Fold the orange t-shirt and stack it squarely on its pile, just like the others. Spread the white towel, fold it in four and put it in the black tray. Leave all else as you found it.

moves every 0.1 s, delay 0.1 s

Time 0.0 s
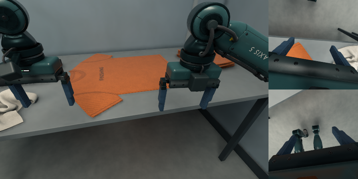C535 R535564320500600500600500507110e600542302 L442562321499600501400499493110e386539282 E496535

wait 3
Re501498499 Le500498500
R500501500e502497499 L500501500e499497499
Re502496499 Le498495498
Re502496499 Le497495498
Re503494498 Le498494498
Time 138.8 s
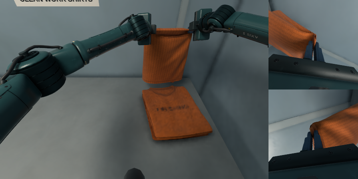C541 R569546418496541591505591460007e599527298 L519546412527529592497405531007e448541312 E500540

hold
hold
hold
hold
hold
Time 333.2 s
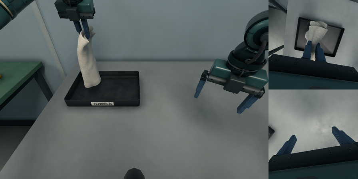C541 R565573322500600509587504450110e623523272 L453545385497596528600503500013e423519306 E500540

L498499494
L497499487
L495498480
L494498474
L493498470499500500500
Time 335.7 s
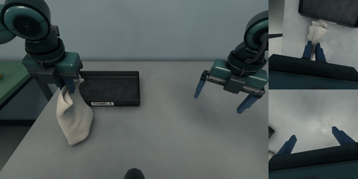C541 R565573322500600509587504450110e623523272 L452566327490596525599510500013e387527287 E500540

L524522500500500504500
L525522500500500504500
L525521500500501504500
L526521500500501504500
L526521500500500504500
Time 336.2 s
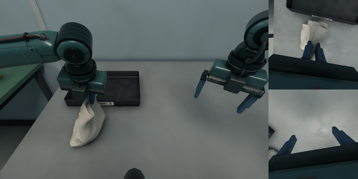C541 R565573322500600509587504450110e623523272 L465578327483595526598517499013e399529297 E500540

L526521500500500504500
L525521500500500504500
L525521500500500504500
L525521500500500504500
L525521500500500504500e532505511
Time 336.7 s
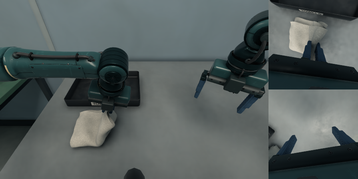C541 R565573322500600509587504450110e623523272 L479589327476594525597524500013e415533306 E500540

Re500498499 L525521500500500504500e533506510
L525520500500500504500
L525520500500501504500
L525520500500501504500
L526519500501500504500
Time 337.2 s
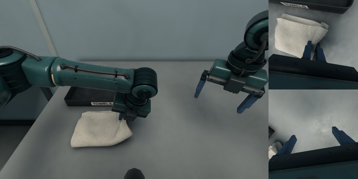C541 R565573322500600509587504450110e623522271 L492600327470592525595532499013e432538311 E500540

L524516500501500503500
L520512500500500503505
L515509500
L511506500500500502500
L506503500
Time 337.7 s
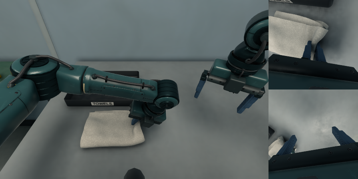C541 R565573322500600509587504450110e623522271 L503607327465590525593536500013e447543312 E500540

hold
hold
hold
hold
L496496500
L492492501500500499500
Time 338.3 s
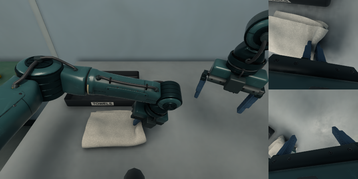C541 R565573322500600509587504450110e623522271 L504607327464590526593537500013e449543312 E500540

L486486501500500498500
L482482500500500498500
L480479500500500498500e474481499
L479479500500500497500e474472497
L478477500500500497500e474476496
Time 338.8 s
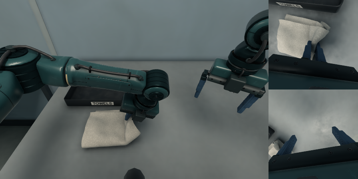C541 R565573322500600509587504450110e623522271 L496598327468591526594533500013e440537312 E500540

L478477500500500497500e472484495
L478477500500500497500e470486493
L478478500500500496500
L479476500500500496500
L479477500499500497500
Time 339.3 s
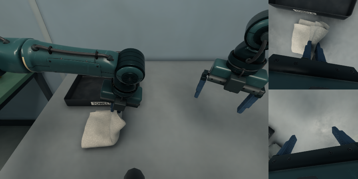C541 R565573322500600509587504450110e623522271 L484587327475593526596526499013e424528309 E500540

L479477500499500497500
L479477500500500496500
L479476501500500496500
L478476501500500496500
L478475503500500496500
